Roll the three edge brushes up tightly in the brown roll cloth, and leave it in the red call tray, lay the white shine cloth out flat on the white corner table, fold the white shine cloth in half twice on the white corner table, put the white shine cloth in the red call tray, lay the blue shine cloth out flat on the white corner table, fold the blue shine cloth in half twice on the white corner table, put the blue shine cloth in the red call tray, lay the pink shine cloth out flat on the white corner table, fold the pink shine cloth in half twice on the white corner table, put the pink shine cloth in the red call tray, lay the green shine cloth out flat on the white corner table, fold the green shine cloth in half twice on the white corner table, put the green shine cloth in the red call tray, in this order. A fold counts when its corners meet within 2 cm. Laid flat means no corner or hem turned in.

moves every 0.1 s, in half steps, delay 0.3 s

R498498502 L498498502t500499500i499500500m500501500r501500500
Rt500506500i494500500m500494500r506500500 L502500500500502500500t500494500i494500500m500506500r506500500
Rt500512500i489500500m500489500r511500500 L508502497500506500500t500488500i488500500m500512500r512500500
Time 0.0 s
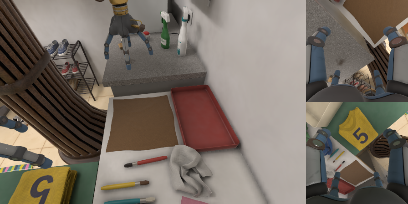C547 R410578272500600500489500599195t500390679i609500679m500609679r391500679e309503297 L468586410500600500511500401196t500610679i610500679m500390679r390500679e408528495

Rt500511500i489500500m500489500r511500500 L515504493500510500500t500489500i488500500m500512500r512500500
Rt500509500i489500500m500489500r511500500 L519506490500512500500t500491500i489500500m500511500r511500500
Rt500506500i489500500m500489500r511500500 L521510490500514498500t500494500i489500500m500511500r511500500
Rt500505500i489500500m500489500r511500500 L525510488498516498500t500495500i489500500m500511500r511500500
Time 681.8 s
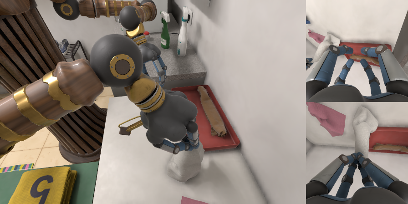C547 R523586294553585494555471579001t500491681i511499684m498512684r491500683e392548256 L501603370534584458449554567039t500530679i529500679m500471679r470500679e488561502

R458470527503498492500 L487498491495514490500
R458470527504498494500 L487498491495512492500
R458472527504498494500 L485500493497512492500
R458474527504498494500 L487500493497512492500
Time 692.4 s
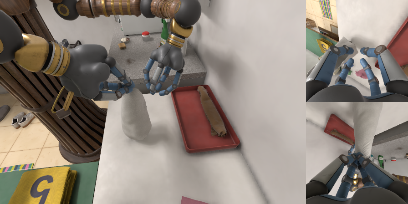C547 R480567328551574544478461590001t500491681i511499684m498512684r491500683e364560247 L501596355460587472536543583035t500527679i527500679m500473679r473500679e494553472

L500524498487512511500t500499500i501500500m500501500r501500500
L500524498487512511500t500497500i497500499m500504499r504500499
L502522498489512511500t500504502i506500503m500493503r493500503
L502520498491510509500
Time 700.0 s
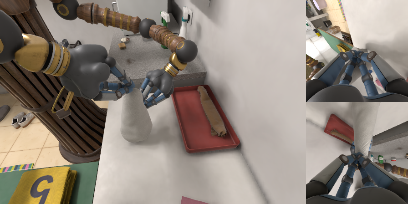C547 R480567328551574544478461590001t500491681i511499684m498512684r491500683e364560247 L485613349434567465540570559001t500510680i511502682m500490683r490499684e489577469

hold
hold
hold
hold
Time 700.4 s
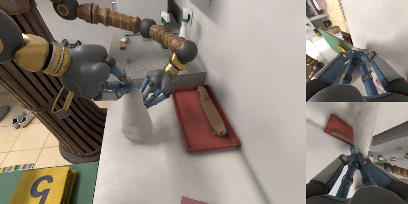C547 R480567328551574544478461590001t500491681i511499684m498512684r491500683e364560247 L485613349434567465540570559001t500510680i511502682m500490683r490499684e489577469

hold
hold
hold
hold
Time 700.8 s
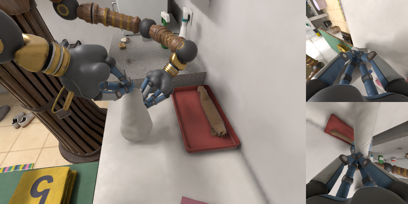C547 R480567328551574544478461590001t500491681i511499684m498512684r491500683e364560247 L485613349434567465540570559001t500510680i511502682m500490683r490499684e489577469

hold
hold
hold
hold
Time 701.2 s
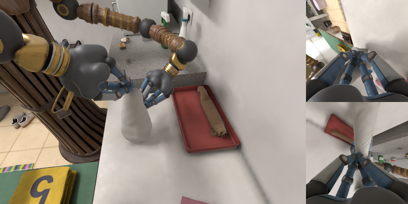C547 R480567328551574544478461590001t500491681i511499684m498512684r491500683e364560247 L485613349434567465540570559001t500510680i511502682m500490683r490499684e489577469

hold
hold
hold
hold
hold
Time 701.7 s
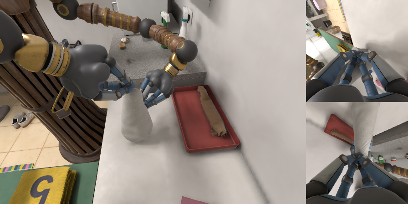C547 R480567328551574544478461590001t500491681i511499684m498512684r491500683e364560247 L485613349434567465540570559001t500510680i511502682m500490683r490499684e489577469

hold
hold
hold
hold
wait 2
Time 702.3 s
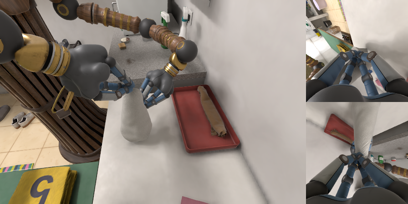C547 R480567328551574544478461590001t500491681i511499684m498512684r491500683e364560247 L485613349434567465540570559001t500510680i511502682m500490683r490499684e489577469

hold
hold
R502498502500502502500 L500494506502494500500
R506500500500504504500 L503490510506490498500
